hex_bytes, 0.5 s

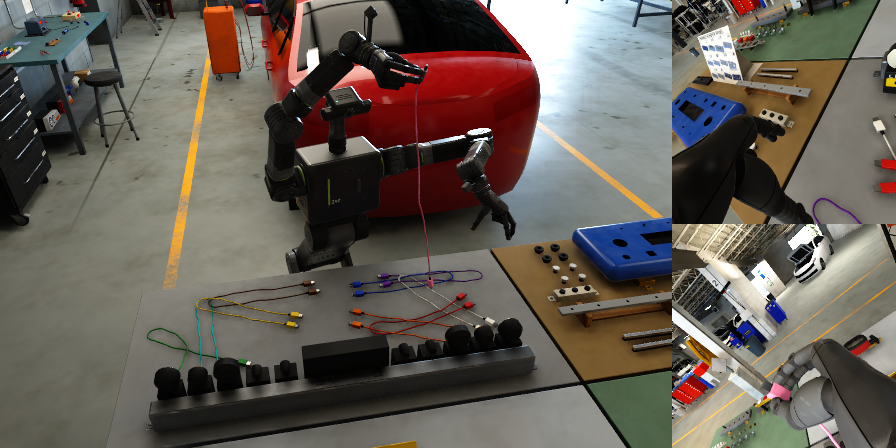R 192 391 1261, 93 22 -30, -30 0 -95, 12, tips 15 33 124, 23 60 125, 6 61 125, -10 43 55, -22 42 51. L 485 977 1421, -7 99 -12, -89 -1 46, 96, tips 15 12 123, 24 -105 124, 6 -106 125, -10 -40 66, -21 -39 60. Base. Camera 1191, -2 55 84, 100 3 0

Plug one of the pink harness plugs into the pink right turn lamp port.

7E886B7A180380980CFFF8008008008008008008008008008008008008008008008538327F08087F58010008008008008008008008008008008008008008008008006FB2C65CB
